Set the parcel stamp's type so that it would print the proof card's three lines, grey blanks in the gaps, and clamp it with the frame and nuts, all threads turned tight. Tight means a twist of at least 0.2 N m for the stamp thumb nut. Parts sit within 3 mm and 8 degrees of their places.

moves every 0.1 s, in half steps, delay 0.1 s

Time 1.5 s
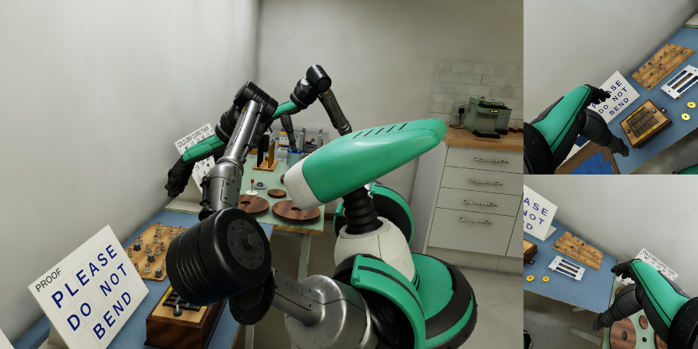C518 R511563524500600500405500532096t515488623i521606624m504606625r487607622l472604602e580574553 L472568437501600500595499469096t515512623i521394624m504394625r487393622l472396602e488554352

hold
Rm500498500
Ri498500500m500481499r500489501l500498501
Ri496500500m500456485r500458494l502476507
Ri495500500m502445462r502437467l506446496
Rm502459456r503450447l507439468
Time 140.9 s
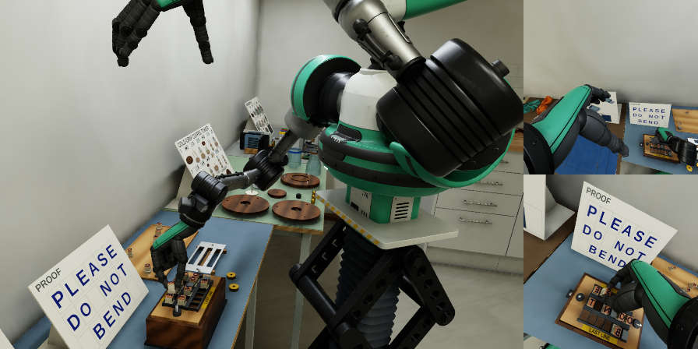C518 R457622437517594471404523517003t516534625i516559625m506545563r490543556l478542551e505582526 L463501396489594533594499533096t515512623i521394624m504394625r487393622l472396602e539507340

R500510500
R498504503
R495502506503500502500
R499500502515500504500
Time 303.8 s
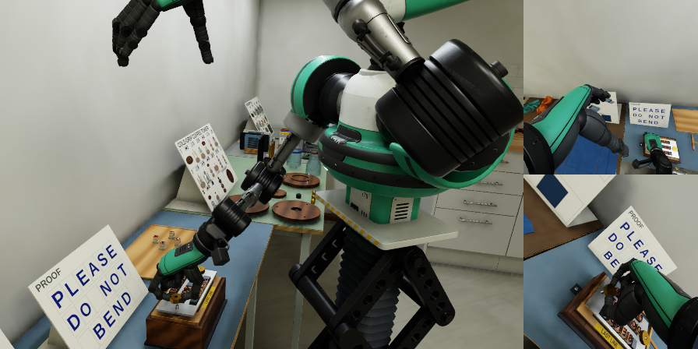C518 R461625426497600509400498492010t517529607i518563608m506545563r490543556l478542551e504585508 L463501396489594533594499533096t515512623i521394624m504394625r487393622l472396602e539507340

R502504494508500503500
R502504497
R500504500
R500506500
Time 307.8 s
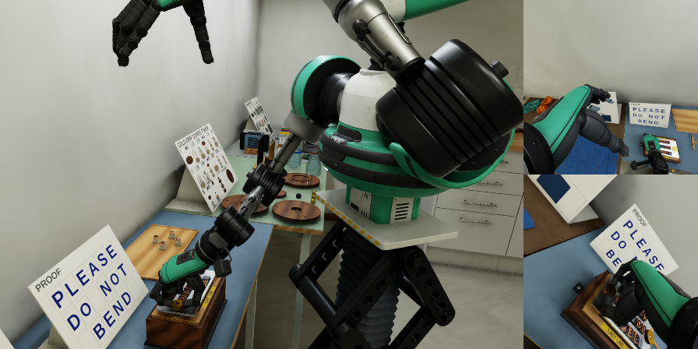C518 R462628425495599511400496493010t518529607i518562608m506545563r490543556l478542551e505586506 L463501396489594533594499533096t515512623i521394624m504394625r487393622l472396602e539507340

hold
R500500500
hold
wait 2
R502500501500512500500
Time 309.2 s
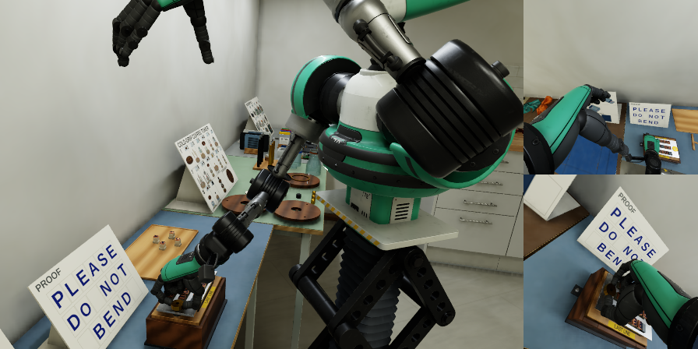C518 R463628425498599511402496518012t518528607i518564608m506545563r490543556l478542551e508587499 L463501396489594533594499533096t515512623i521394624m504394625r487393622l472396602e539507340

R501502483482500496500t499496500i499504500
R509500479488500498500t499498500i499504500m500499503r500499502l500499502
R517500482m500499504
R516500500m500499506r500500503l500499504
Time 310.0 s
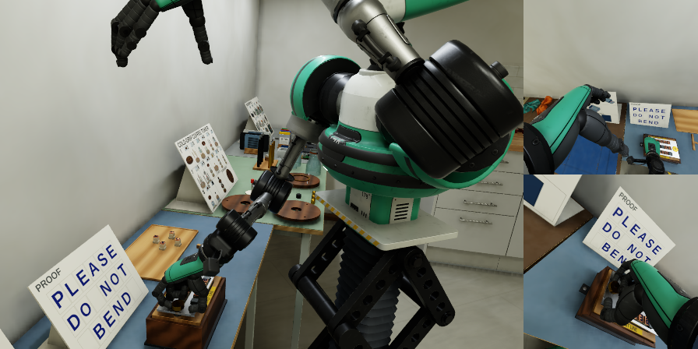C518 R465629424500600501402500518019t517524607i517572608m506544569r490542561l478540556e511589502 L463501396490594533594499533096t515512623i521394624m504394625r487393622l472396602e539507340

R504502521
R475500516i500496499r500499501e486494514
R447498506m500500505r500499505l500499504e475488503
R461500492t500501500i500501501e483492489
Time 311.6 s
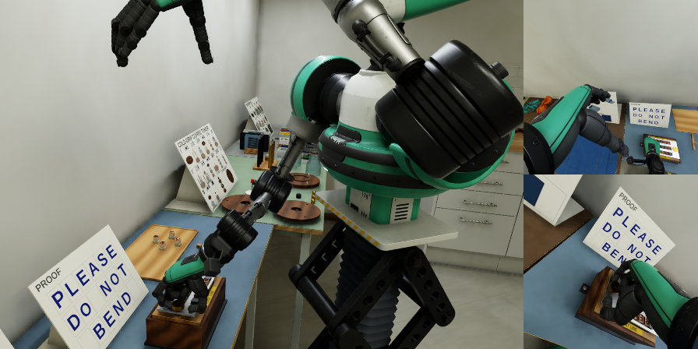C518 R465629423500600501402499518018t518525606i517572608m506544574r490540566l479539560e510589501 L463501396490594533594499533096t515512623i521394624m504394625r487393622l472396602e539507340

R504500521i500495499
R475500516
R447500506e476488501
R461500492e480490489
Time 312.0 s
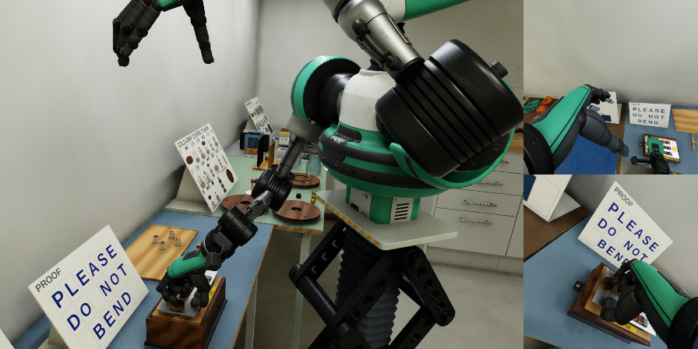C518 R464629428500600501402500518016t517525607i517567607m506544574r490540566l479539560e510589505 L464501396489594533594499533096t515512623i521394624m504394625r487393622l472396602e539507340

R492498478i499501501e494496482
R500498474t503502499i500502500
R498498473t505502499i500502500
R491498473
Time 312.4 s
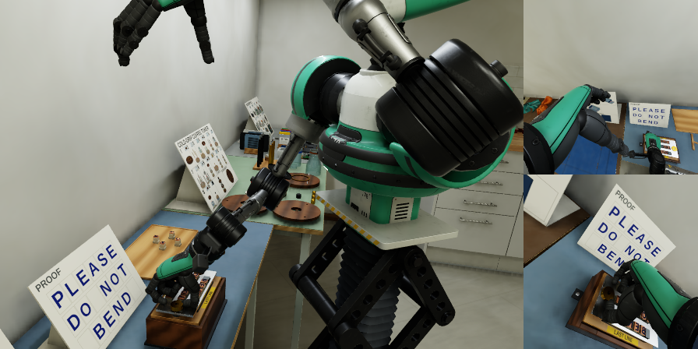C518 R460629425500600502402500518018t512523607i517568608m506544574r490540566l479539560e508587502 L464501397489594533594499533096t515512623i521394624m504394625r487393622l472396602e539507340

R492498475t507503499
R520500485
R551500494
R538500510t499500500
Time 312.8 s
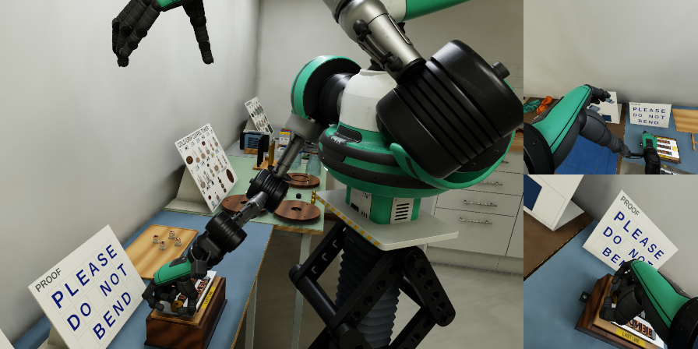C518 R461629420500600501402500518016t519525606i517569607m506544574r490540566l479539560e508587498 L463501396490594533594499534096t515512623i521394624m504394625r487393622l472396602e539507340

R508498522t498499500
R498500529t497499500
R501500524i499495499
R503502515
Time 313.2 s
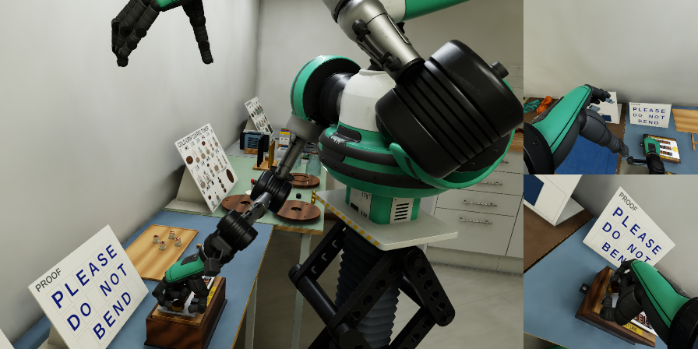C518 R465629423500600501402500518018t518525606i517573608m506544574r490540566l479539560e510589501 L463501396490594533594499533096t515512623i521394624m504394625r487393622l472396602e539507340

R505500507i500495499
hold
Ri500495499
hold
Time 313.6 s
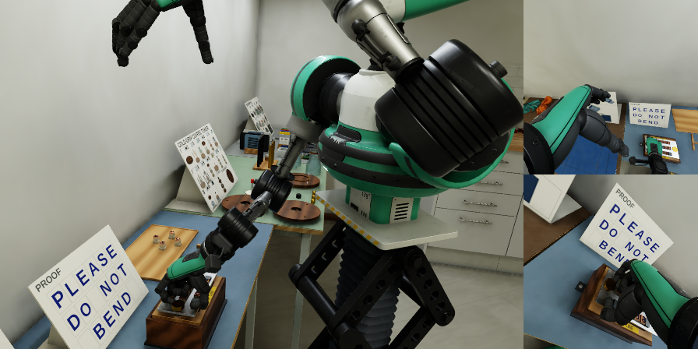C518 R466629426500600501402500519017t517525606i517571608m506544574r490540566l479539560e511589503 L463501396490594533594499533096t515512623i521394624m504394625r487393622l472396602e539507340

R505500507
R503500512
R477500513
R450500509i500497499e476488504
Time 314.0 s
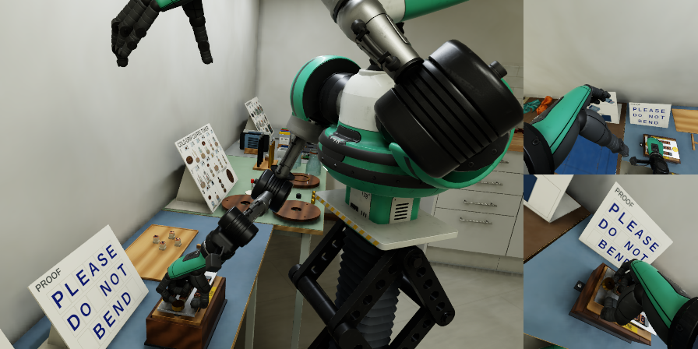C518 R466629427500600501402500519016t517525606i517568608m506544574r490540566l479539560e511589504 L463501396490594533594499533096t515512623i521394624m504394625r487393622l472396602e539507340

R461500494i500500499
R491498480i500502500
R500498474499500502500t503501500i500503501
R497498472t505501500
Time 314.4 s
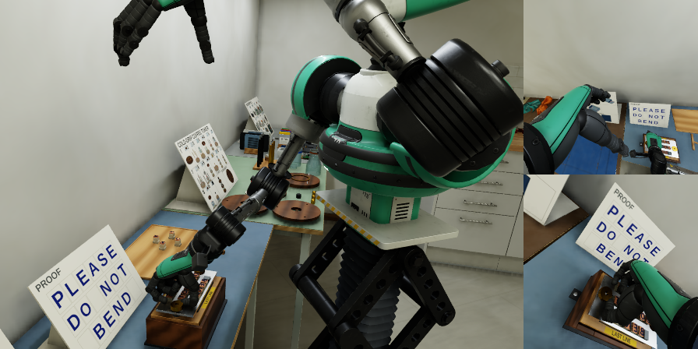C518 R460629427500600502402500518016t513524606i517567607m506544574r490540566l479539560e508587503 L464501397489594533594499533096t515512623i521394624m504394625r487393622l472396602e539507340

R490498474
R490500477t506502499
R517500485
R552500493t502502499
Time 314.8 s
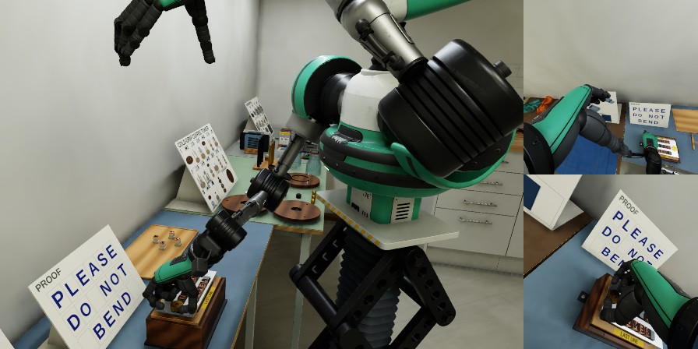C518 R460629421499600501402499518018t518524607i517569608m506544574r490540566l479539560e508587499 L464501396489594533594499534096t515512623i521394624m504394625r487393622l472396602e539507340

R542500508t499501500
R509498520t498500500
R496502527
R502502527i499496499
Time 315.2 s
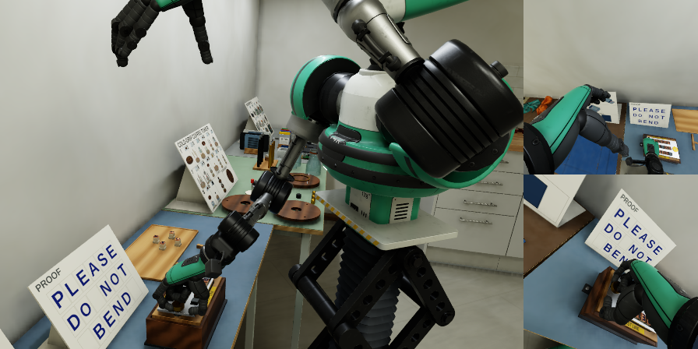C518 R465629422499600501402499518018t518525606i518572609m506544574r490540566l479539560e511588501 L463501396489594533594499533096t515512623i521394624m504394625r487393622l472396602e539507340

R506502525
R505500522i499495499
R478500515e486494514
R448500507i500498499
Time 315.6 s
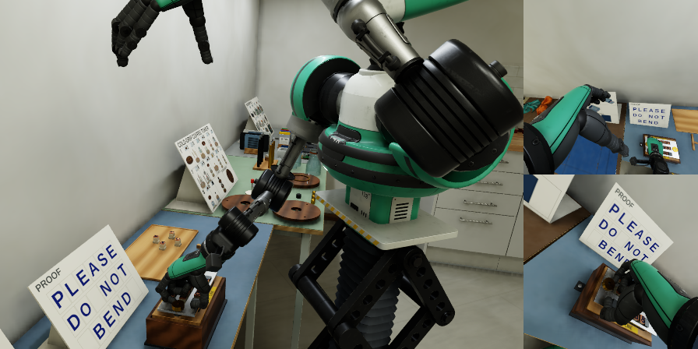C518 R466629427500600501402500518017t517525606i517569608m506544574r490540566l479539560e511589505 L463501396490594533594499533096t515512623i521394624m504394625r487393622l472396602e539507340

R458500495
R491500480i500501500
R500498474i500502501
R497498472
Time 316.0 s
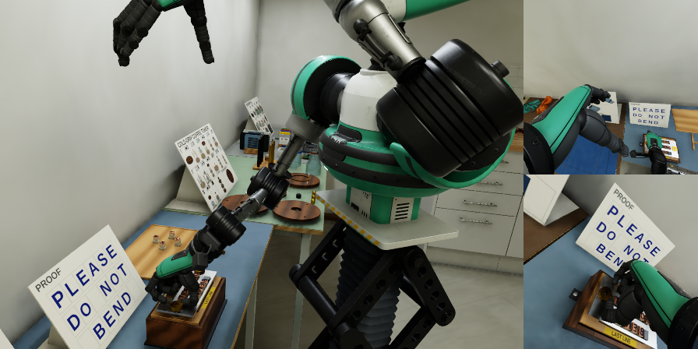C518 R460629427500600501402500518016t513524606i517567607m506544574r490540566l479539560e508587503 L464501397489594533594499533096t515512623i521394624m504394625r487393622l472396602e539507340

R490498474t506501499
R490498474t506502499
R517500482t505503499
R550500491t502502499
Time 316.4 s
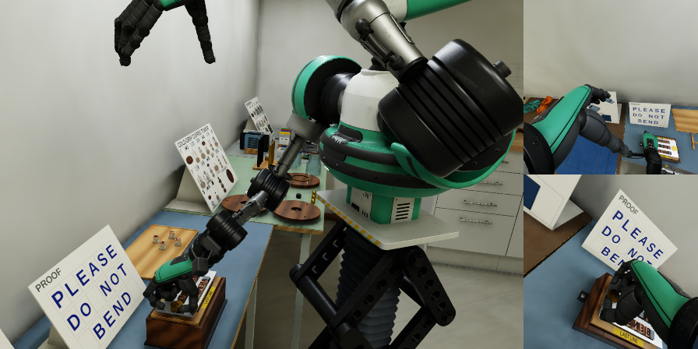C518 R460629421499600501402499518018t518524607i517569608m506544574r490540566l479539560e508587499 L464501396489594533594499534096t515512623i521394624m504394625r487393622l472396602e539507340

R541500510t499500500
R508500522t498499500
R498502529i499497499
R502502527
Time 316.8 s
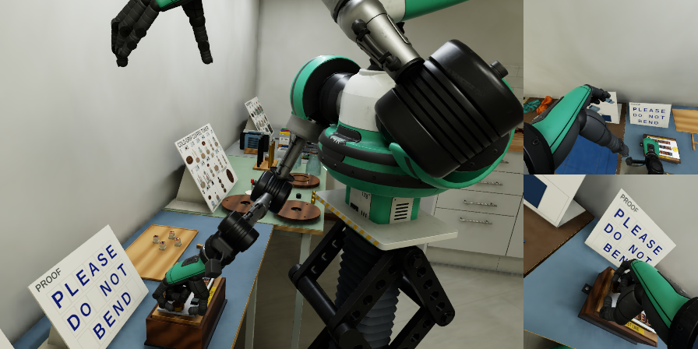C518 R465629422499600501402499518018t518525606i518572609m506544574r490540566l479539560e510588500 L463501396490594533594499533096t515512623i521394624m504394625r487393622l472396602e539507340

R506502525t499500500i499495498
R504500521e497500520
R478500515i500496499e486494512
R447498506e477488500
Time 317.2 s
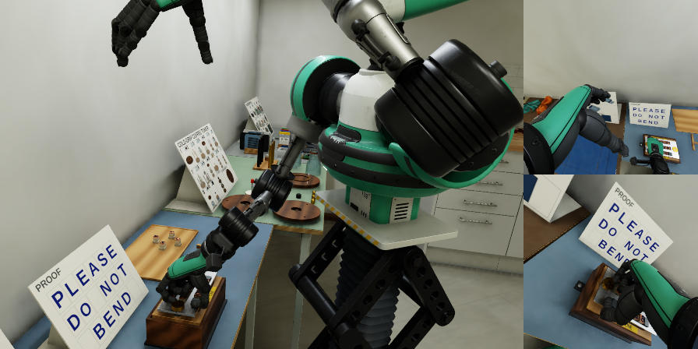C518 R466629427500600501402500518017t517525606i517569607m506544574r490540566l479539560e511589505 L463501396490594533594499533096t515512623i521394624m504394625r487393622l472396602e539507340

R459500493
R491500480i500501501
R500498474i500502501
R498498473t505501500
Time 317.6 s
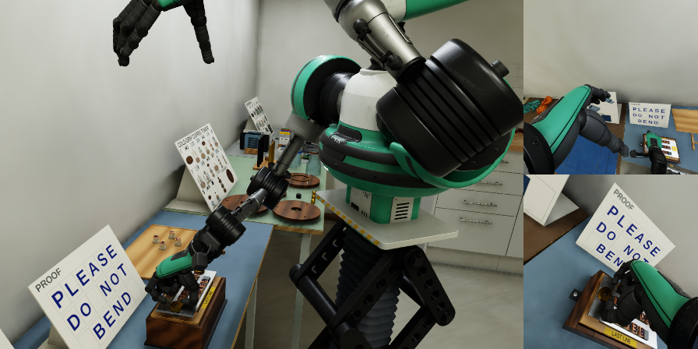C518 R460629427500600501402500518017t513524606i517567607m506544574r490540566l479539560e508587503 L463501397489594533594499533096t515512623i521394624m504394625r487393622l472396602e539507340

R491498473t506502500
R490500474t507502499
R517500482t505503498
R550500491
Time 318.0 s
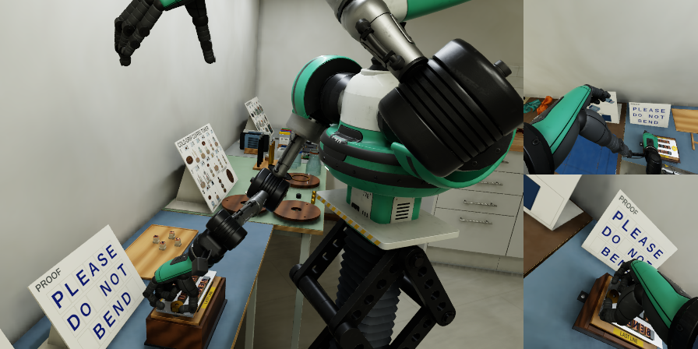C518 R460629422499600501402499518018t518523607i517569608m506544574r490540566l479539560e508587499 L464501396489594533594499534096t515512623i521394624m504394625r487393622l472396602e539507340

R542500508t499501500
R510498523t498499501
R498502529
R501502524t498499500i499496498
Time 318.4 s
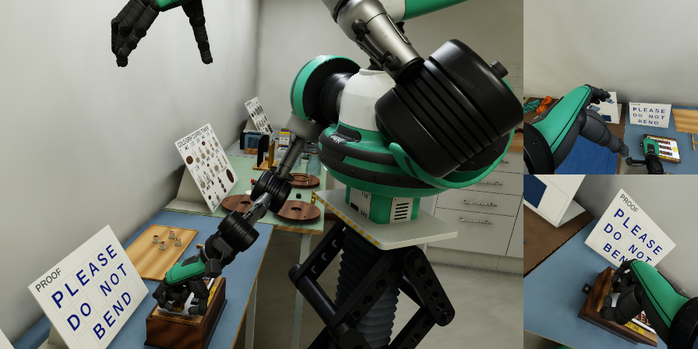C518 R465628422499600501402499518018t519526606i518573609m506544574r490540566l479539560e510588500 L463501396490594533594499533096t515512623i521394624m504394625r487393622l472396602e539507340

R503502515i499495498
hold
Ri500495499
hold
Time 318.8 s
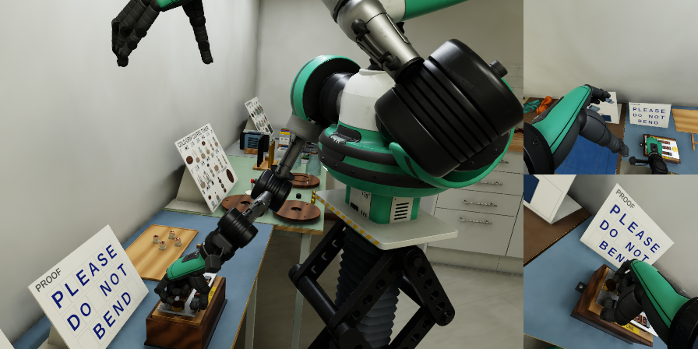C518 R465629426500600501402499518018t517524606i517571608m506544574r490540566l479539560e511589503 L463501396490594533594499533096t515512623i521394624m504394625r487393622l472396602e539507340

hold
R505500507
R507500513i500495499
R483500515e487496513
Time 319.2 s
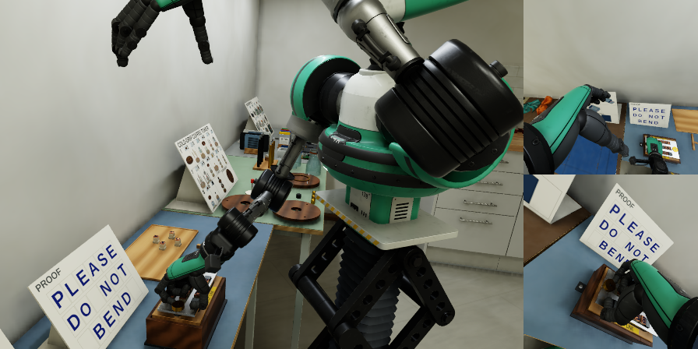C518 R465629426500600501402499518017t517525606i517570608m506544574r490540566l479539560e511589504 L463501396490594533594499533096t515512623i521394624m504394625r487393622l472396602e539507340

R451500510e473488504
R454498497
R487498482i499502500
R500498474i499503501
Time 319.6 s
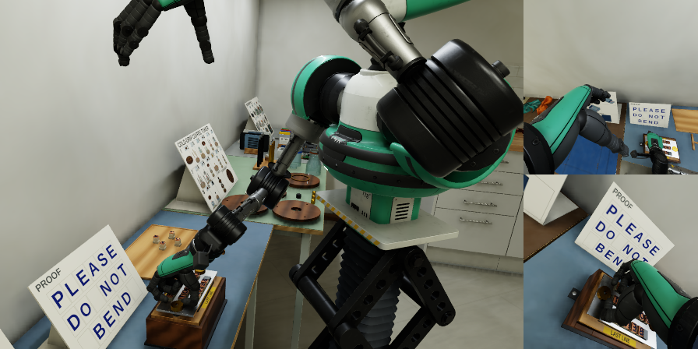C518 R460629428500600501402500518017t515523607i518565607m506544574r490540566l479539560e508587504 L464501396489594533594499533096t515512623i521394624m504394625r487393622l472396602e539507340

R498498473t504502500
R492498475t506502499i500502500
R487500477i500501500
R511500483t504503498
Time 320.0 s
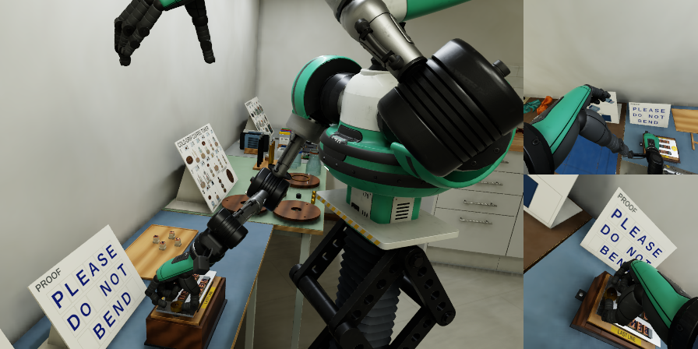C518 R460629423500600501402500518018t515523608i517568608m506544574r490540566l479539560e508587500 L464501396489594533594499533096t515512623i521394624m504394625r487393622l472396602e539507340

R547500492t502503498
R546500503t500501500
R513498518t498499501
R499500527
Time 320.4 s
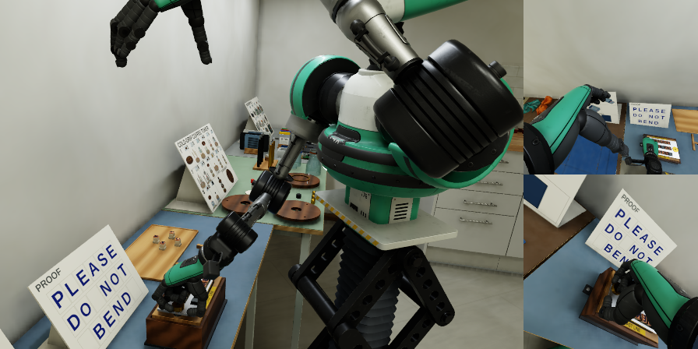C518 R466629421499600501402499518017t520526606i517571608m506544574r490540566l479539560e510588499 L463501396490594533594499533096t515512623i521394624m504394625r487393622l472396602e539507340

R500502528i499496499
R506502525
R508500522i500496499
R483500518i500496499
